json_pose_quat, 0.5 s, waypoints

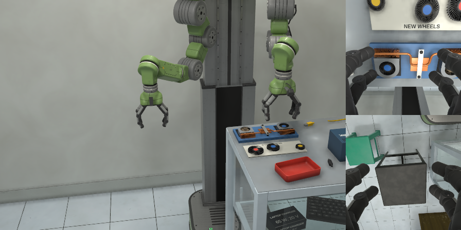R 322 -389 11, -1 0 -100, 0 100 0, 84, tips 18 -53 147, 18 46 147, -18 46 147, -18 -47 147. L 509 98 106, 1 -1 -100, 4 -100 1, 85, tips 18 54 147, 18 -47 147, -18 -47 147, -18 47 147. Base. Camera 1938 -341 836, -90 2 -44, 5 100 -5
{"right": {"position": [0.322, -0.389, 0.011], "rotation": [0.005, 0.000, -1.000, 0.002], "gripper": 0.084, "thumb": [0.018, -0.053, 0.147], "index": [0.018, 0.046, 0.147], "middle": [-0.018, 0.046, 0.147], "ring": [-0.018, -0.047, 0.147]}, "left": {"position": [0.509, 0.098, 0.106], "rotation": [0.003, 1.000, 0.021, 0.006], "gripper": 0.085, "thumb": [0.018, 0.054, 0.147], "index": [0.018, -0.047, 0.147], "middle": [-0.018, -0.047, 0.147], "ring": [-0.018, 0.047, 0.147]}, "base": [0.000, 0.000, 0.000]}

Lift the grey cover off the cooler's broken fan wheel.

{"right": {"position": [0.413, -0.304, 0.035], "rotation": [0.001, 0.000, -1.000, 0.000], "gripper": 0.056, "thumb": [0.018, -0.038, 0.147], "index": [0.018, 0.024, 0.145], "middle": [-0.018, 0.024, 0.145], "ring": [-0.018, -0.024, 0.145]}, "left": {"position": [0.469, 0.156, 0.076], "rotation": [0.001, 0.999, 0.032, -0.001], "gripper": 0.056, "thumb": [0.018, 0.037, 0.147], "index": [0.018, -0.032, 0.147], "middle": [-0.018, -0.032, 0.147], "ring": [-0.018, 0.032, 0.147]}}
